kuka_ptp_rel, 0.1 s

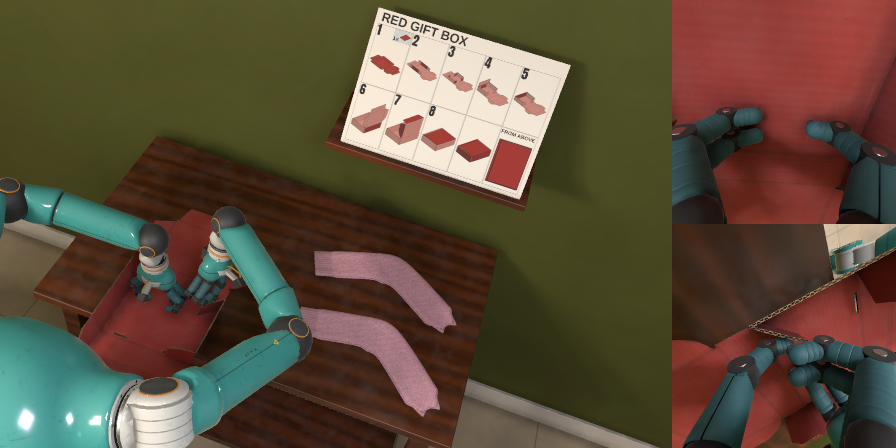R joints 81 42 -49 85 83 -102 -103, 495 -116 54, -24 9 -97, -90 35 26, 0, tips 0 2 145, 12 11 108, -12 12 108. L joints 99 34 -84 91 81 -76 -10, 474 0 2, 1 -1 -100, -2 100 -1, 41, tips 0 30 129, 12 -28 130, -12 -28 130. Torso joints 418. Base. Camera -387 -546 1455, 66 12 -74, 32 -94 13

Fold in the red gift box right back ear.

R: PTP_REL {A1 0.26, A2 0.21, A3 -0.25, A4 0.22, A5 0.23, A6 0.02, A7 -0.18}
R: SET_thumb({thumb_x 0.0, thumb_y -1.6, thumb_z -0.2})
L: PTP_REL {A1 0.11, A2 0.07, A3 0.05, A4 0.10, A5 0.03, A6 -0.07, A7 0.05}
L: GRIP(44.5)
